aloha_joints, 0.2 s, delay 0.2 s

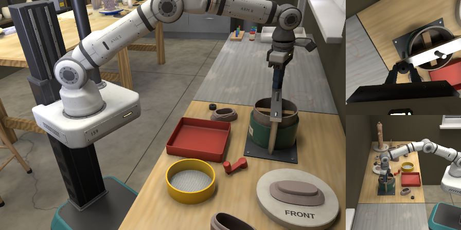R joints -39 55 50 0 75 33, 618 449 171, 0 0 -100, 9 -100 0, 31. Torso joints 481. Base. Camera 960 -452 594, -60 62 -51, 75 66 -6
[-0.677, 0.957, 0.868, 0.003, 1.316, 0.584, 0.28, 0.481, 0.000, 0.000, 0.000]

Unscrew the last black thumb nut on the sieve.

[-0.677, 0.953, 0.873, 0.000, 1.311, -0.391, 0.21, 0.481, 0.000, 0.000, 0.000]
